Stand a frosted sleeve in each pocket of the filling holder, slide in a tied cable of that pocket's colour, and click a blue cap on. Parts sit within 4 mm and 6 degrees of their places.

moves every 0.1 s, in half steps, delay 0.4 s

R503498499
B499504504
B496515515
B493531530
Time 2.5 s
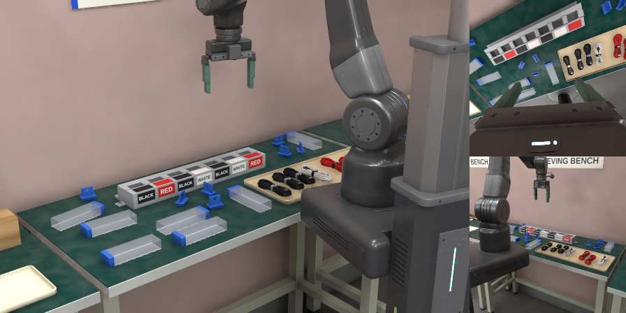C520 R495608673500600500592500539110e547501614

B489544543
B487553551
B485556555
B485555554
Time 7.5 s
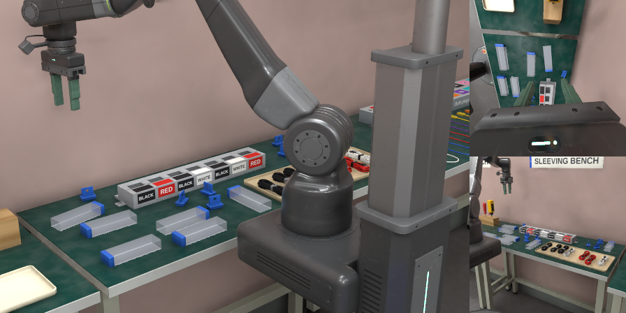C520 R400608631500600500425500566055e475522585

R503550499e497546501
R503546499e497546501
R502542501e500544500
R504540501e500542500
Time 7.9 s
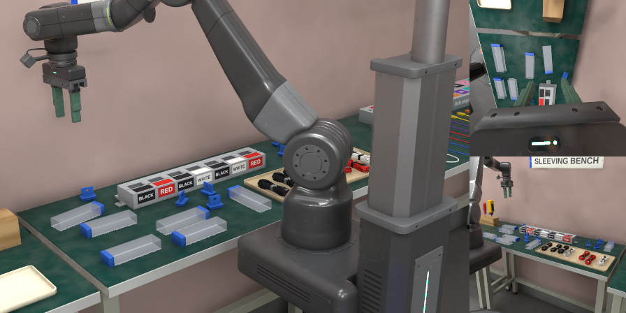C520 R400617631500600500425500566055e475531585

R504540499e500542500
R503542499e498544499
R503538499e498544499
R502540501e500544500
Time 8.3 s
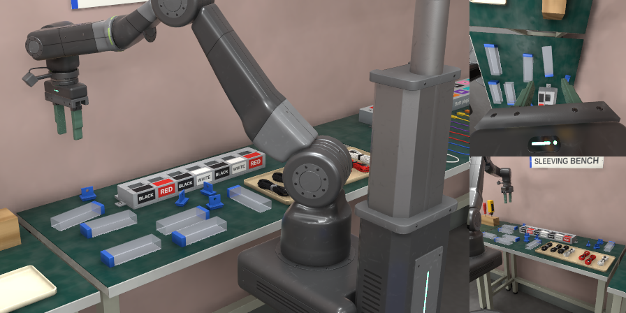C520 R400627631500600500425500566055e475540585

R502542501e498544499
R502540501e498542499
R503536499e500540500
R503538499e500542500
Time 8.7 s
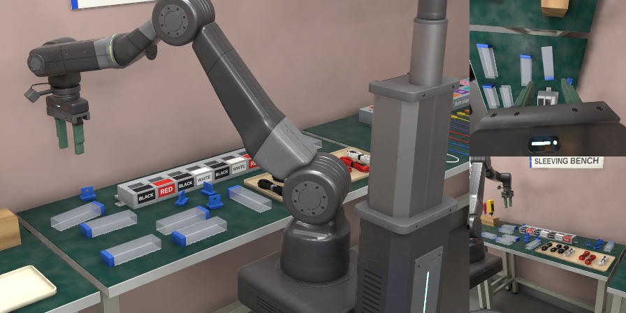C520 R400635631500600500425500566055e475547585

R503542499e500544500
R502542501e500544500
R504540501e500542500
R504538499e500542500
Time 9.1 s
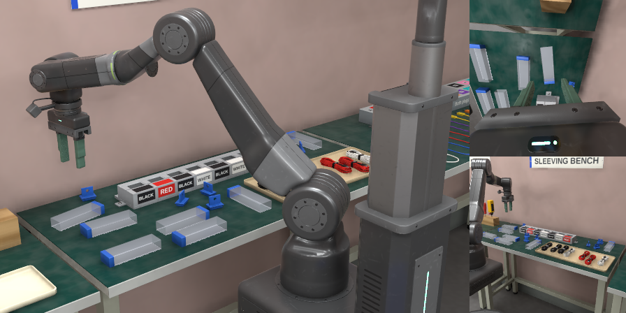C520 R400646631500600500425500566055e475559585

R503538499e500542500
R503540499e498542499
R502538501e498542499
R502538501e500542500
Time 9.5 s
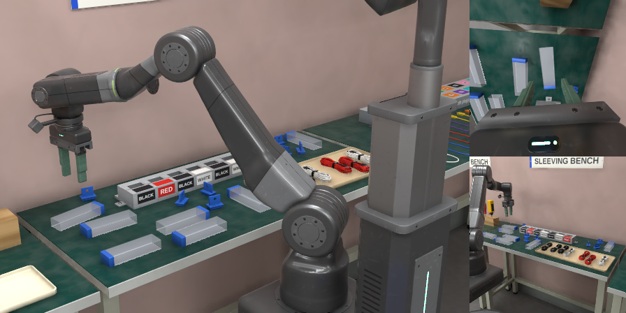C520 R400655631500600500425500567055e475568585

R502540501e500542500
R503536499e500542500
R503528499e503540499
R503516499e503528499
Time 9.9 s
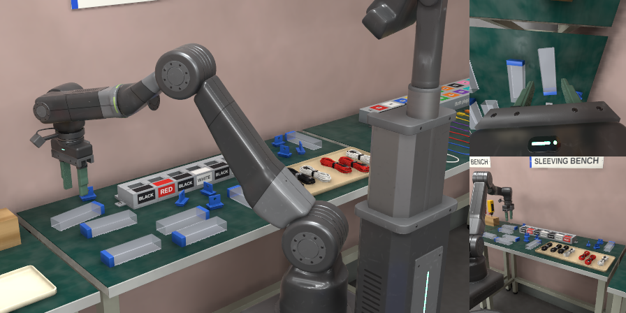C520 R400664631500600500425500566055e475577585

R502506501e500514500
R502500501
hold
hold
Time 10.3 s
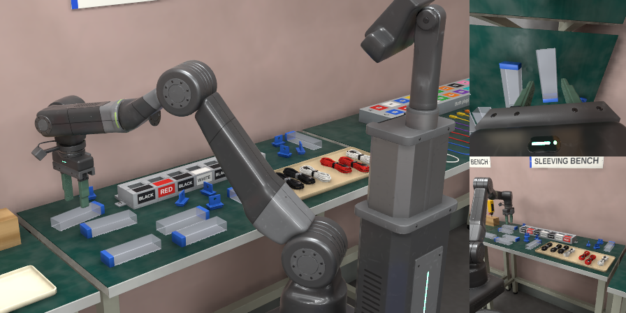C520 R400670631500600500425500566055e475585584

R502502501
R501514503
R501530503
R501540503500498500500
R502540501
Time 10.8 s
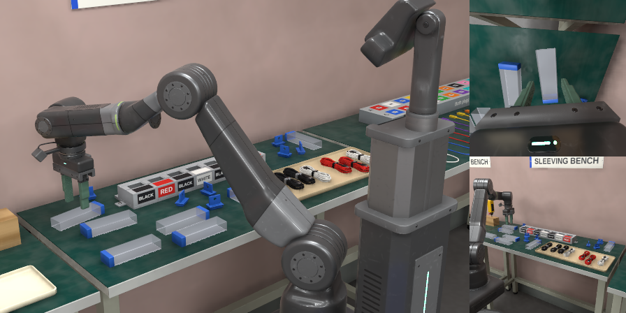C520 R400671631500600500425500566055e475585585

R502530501
R503518499
R503508499
hold
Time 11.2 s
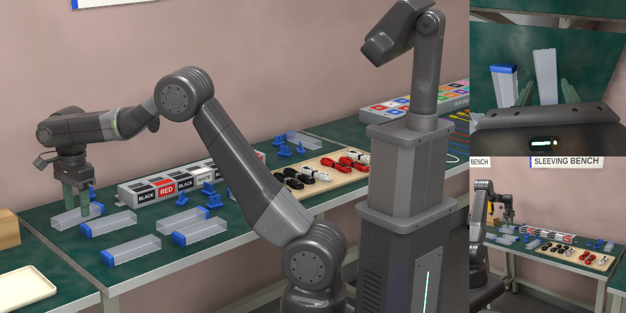C520 R399677632500600500425500566055e474587585

hold
R502498501500500500483
hold
hold
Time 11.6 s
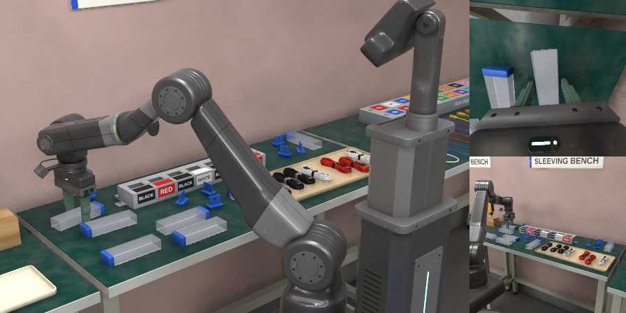C520 R399681632500600500425500566055e472588586

hold
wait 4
R503476499
R506454496
R520446477503504505500
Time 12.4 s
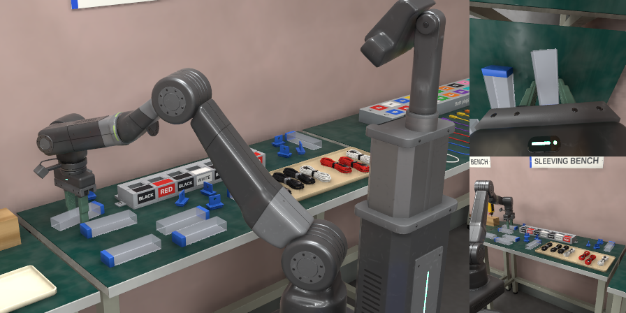C520 R399681632500600500425500566040e472588586

R539450454502508507500
R563456426502510507500
R579470409503512505500
R589492405499512502500
R588514414498512499500
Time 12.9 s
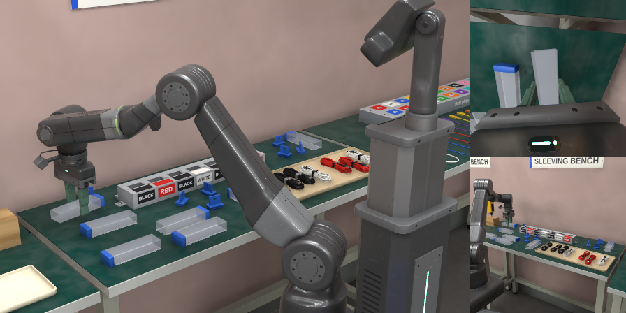C520 R402673628498600501426498567040e480581582

R575534433497510497500
R559542450498508493500
R536538468496506492500
R522526480497502495500
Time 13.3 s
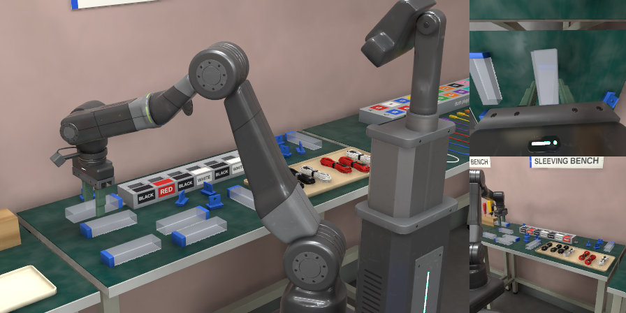C520 R419669610495600502432495573040e498568570

R511522493
R504520499
R502516501
R502510501
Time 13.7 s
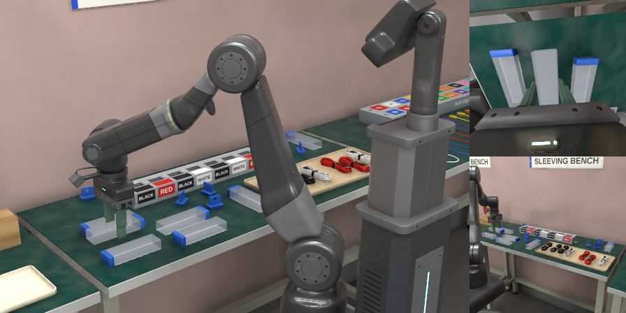C520 R430677600499600500436499577040e501567568

R502504501
hold
hold
hold
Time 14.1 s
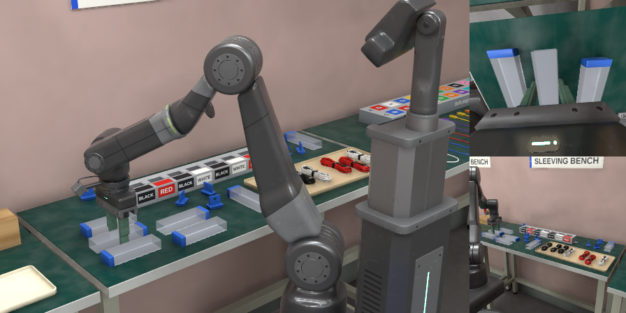C520 R431681600500600500436500577040e499568568

hold
R500500500
hold
hold
R500500500500500500511
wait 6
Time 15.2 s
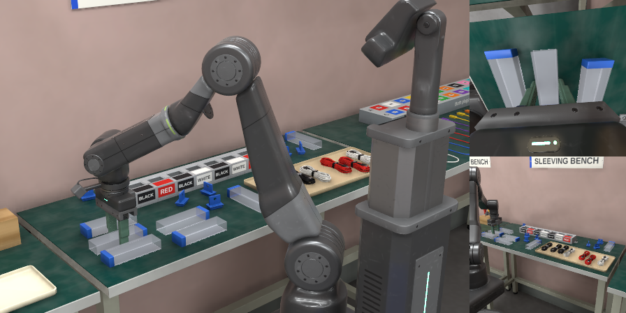C520 R430681600500600500436500577040e498568568

hold
R503474499
R504452501501500498504
R509440505508498496500
R519446513516496491500
R546460526525498477500
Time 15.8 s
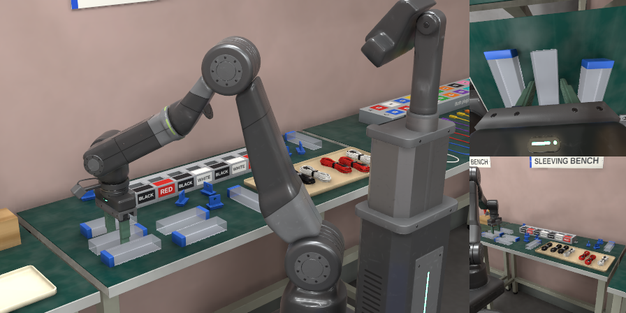C520 R430679600500600500436500577051e499568568

R572478543533500465500
R592490554541502453500
R597494556544502445500
R583498547540502450500
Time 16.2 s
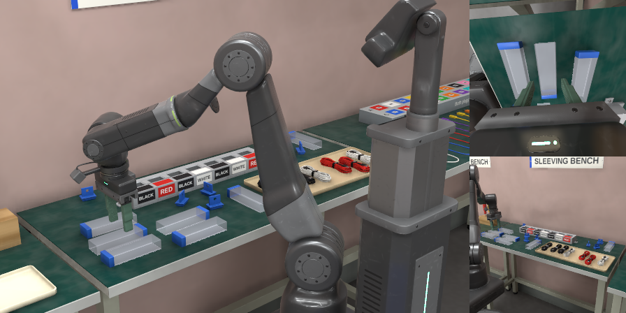C520 R435669603509599511435497576055e505565566

R564502536533502458500
R540508524520500471500
R521512511511500480500
hold
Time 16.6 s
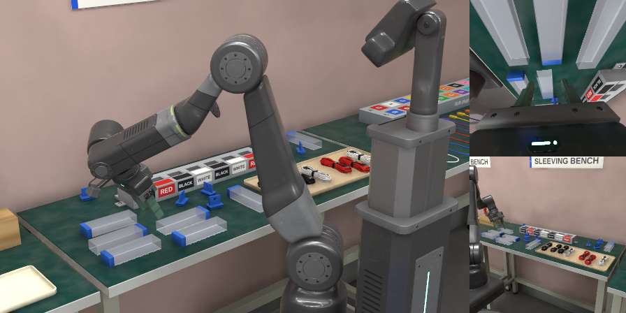C520 R453667614541583538435498576055e500567566

R504502501
hold
hold
hold
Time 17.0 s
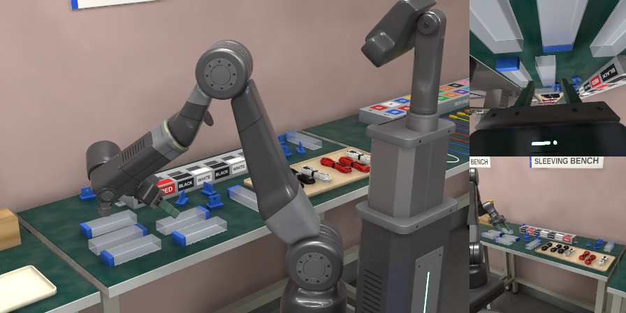C520 R459669617554571546435500576055e494570566

R502514501
R502530501
R502540501
R502542501
R502532501
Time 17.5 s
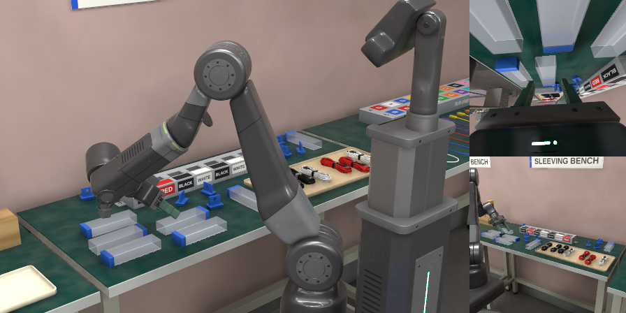C520 R459670617553571546435500576055e494570566

R502518501
R502506501
hold
hold
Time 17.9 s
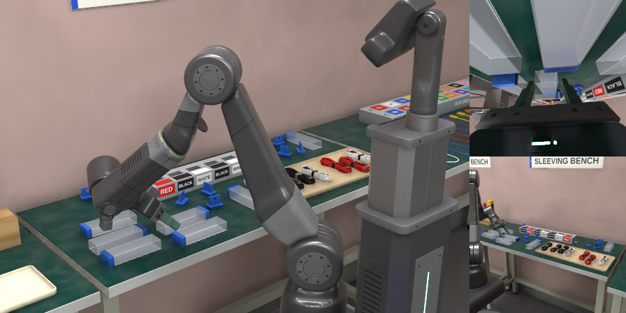C520 R459678618554571546435500576055e489573567

R503498499500500500483
hold
hold
hold
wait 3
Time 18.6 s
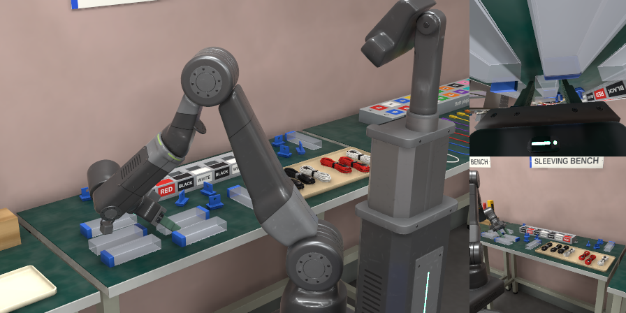C520 R459679617554571546435500576055e488573567

hold
R502478501
R499458502501500503500
R497450509502506518500
R494452519504516537500
R494450530506526553500
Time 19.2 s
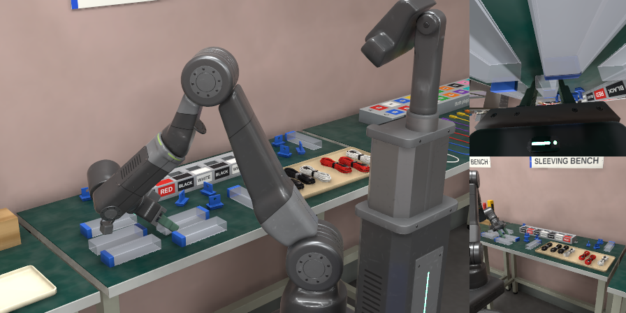C520 R459679617554571546435500576040e489573567

R497448539507532561500
R502444545507536566500
R502442549507538568500
R503440554507540568500
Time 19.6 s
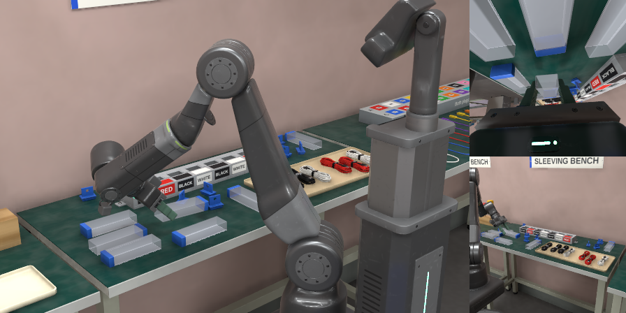C520 R458668620543579544442487581040e503566567

R502440558505542565500
R498442563506544563500
R493444570504544563500
R489446576504546563500
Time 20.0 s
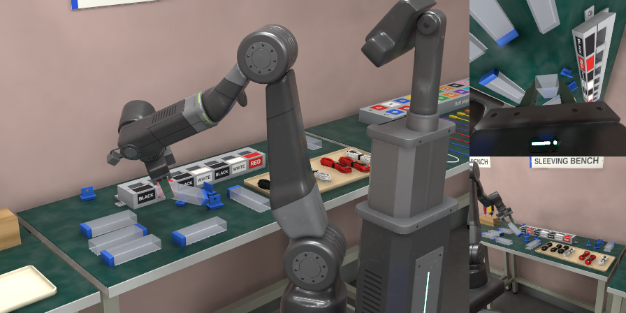C520 R457657630512591540479463590040e523561566

R484452585502546562500
R473462592500544561500
R464474593499542561500
R459490583495536551500
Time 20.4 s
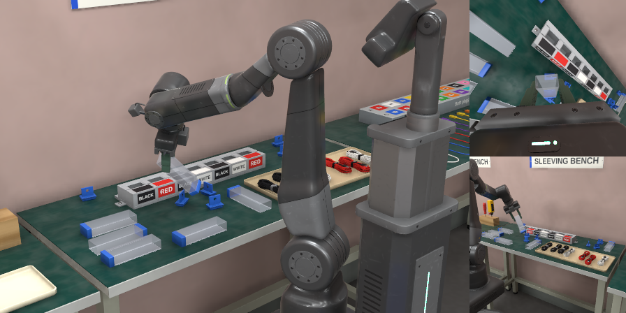C520 R456644645482588544528462588040e533559564

R462506569495528540500
R469514549495518526500
R481518525498508512500
R490510509499502504500
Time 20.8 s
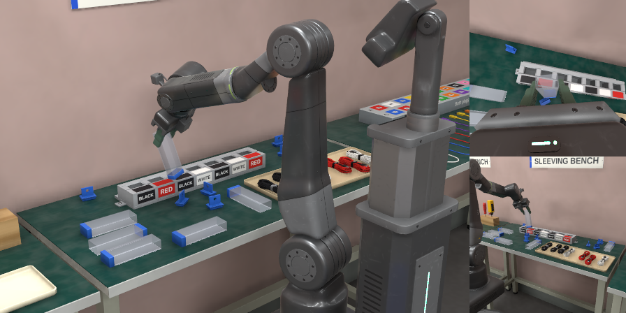C520 R450637664461576552568486572040e528560570

hold
hold
R503500499
hold
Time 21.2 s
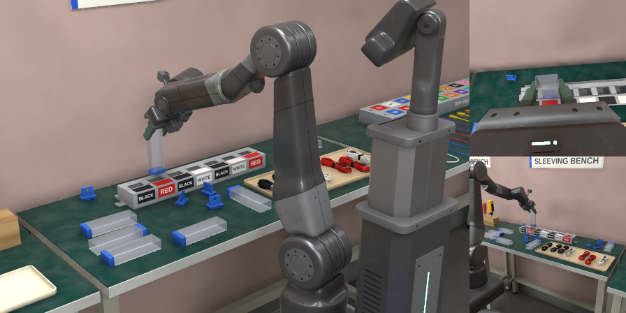C520 R444640673455571554577500564040e523562575

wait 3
R501498498
hold
R501498498
hold
hold
R501512498
R501524498501502503500
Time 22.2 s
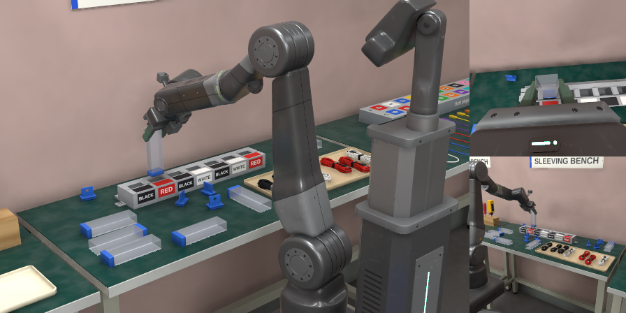C520 R444640673455571554577500564040e523562575

R503530499
R503532499500500500500
R500532500
R500532500
R503524499
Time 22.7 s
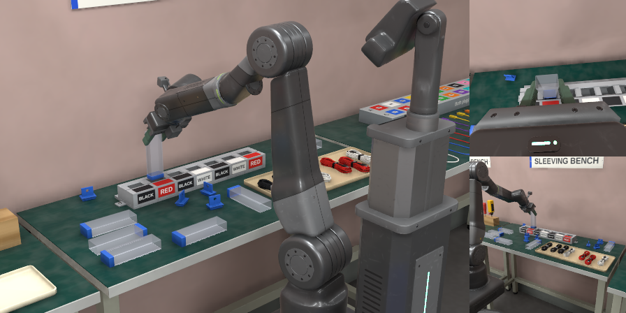C520 R444644673455570555577500564040e521562576

R503518499
hold
hold
R501498498
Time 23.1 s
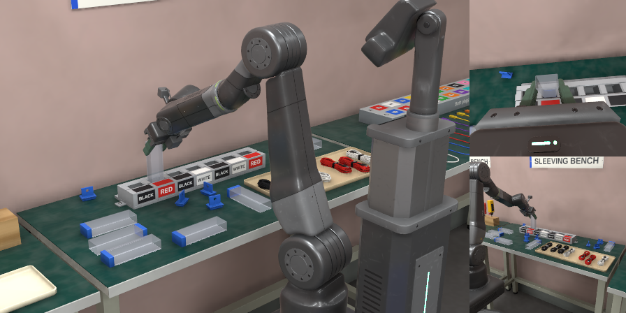C520 R444651673455570555577500564040e519563579

hold
R501498498500500500509
hold
hold
hold
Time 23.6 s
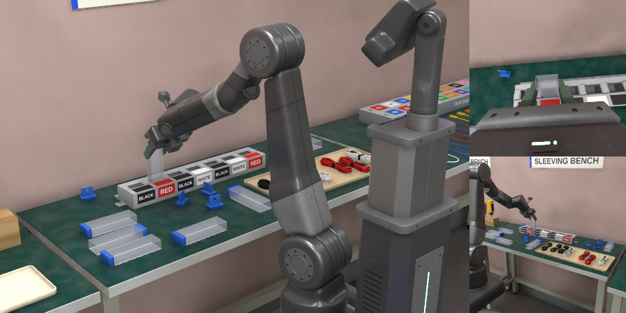C520 R444653673455571555577500564040e518563579

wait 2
R510482491
R517466480500500500506
R525460470494506504500
R530466462487512508500
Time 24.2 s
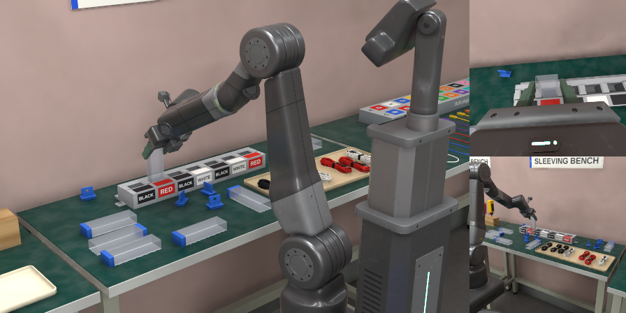C520 R444652673455571554577500564049e518563579

R540482450473522510500
R548500440459530514500
R553514431449536514500
R555522426442538514500
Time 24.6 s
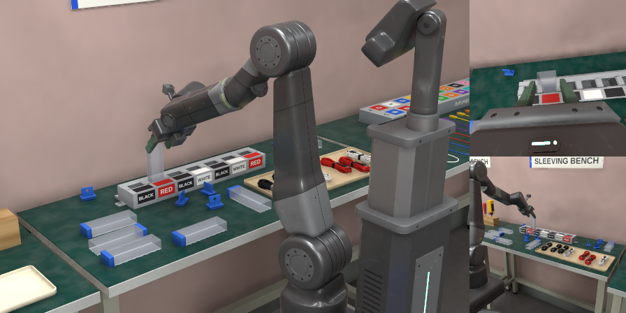C520 R449645667455572553580505560049e526561572

R555526426439538513500
R552530427435538510500
R550532428436538508500
R546534431436536508500
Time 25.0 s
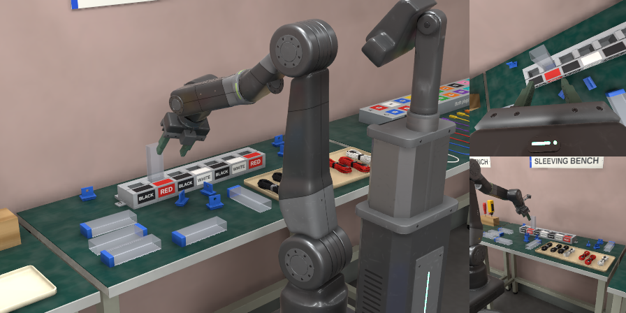C520 R460647653458583537590531532055e535559565

R545532435434536507500
R543532436434536507500
R539532439435534505500
R538532443433534505500
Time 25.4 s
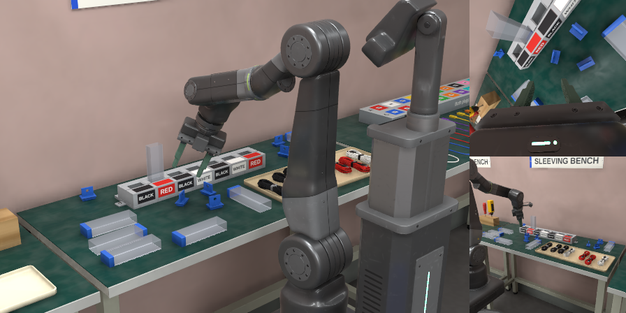C520 R471654638458591507590542489055e538559563

R534530448435532505500
R529526453439530507500
R524522461446526505500
R518520470457520502500
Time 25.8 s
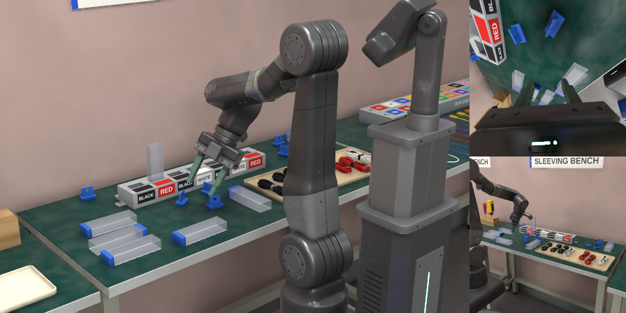C520 R479661625452584476580530448055e536559567

R511520479470512501500
R506518487479506499500
R504512495
hold
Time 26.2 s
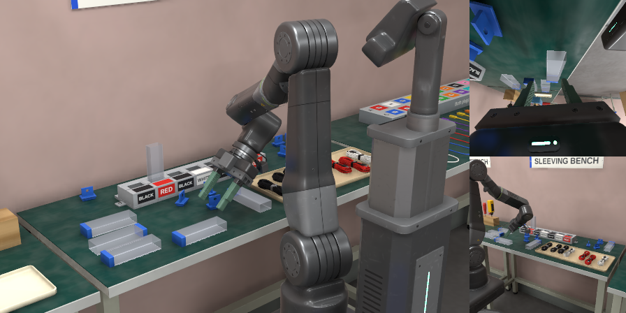C520 R484666617443569455567507426055e534561577

R501500498500500500500
hold
hold
R501514498
